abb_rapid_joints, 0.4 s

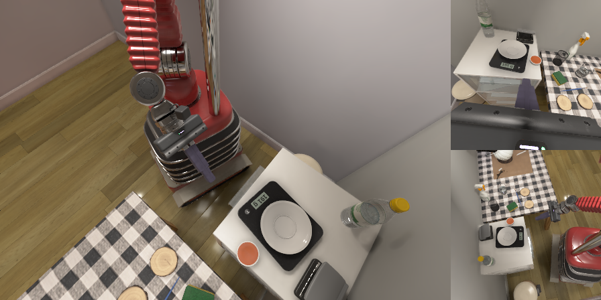R joints -61 -11 142 76 29 74, 127 458 128, -13 74 -65, 98 21 4, 0. Camera 194 638 685, -24 -37 -90, -85 53 1
MoveAbsJ [-60.9,-11.4,142.0,76.3,29.3,74.4], vmax, fine, tool0;
g_MoveTo 0.0;

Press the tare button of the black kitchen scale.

MoveAbsJ [-71.4,-4.5,141.2,96.1,21.4,63.3], vmax, fine, tool0;
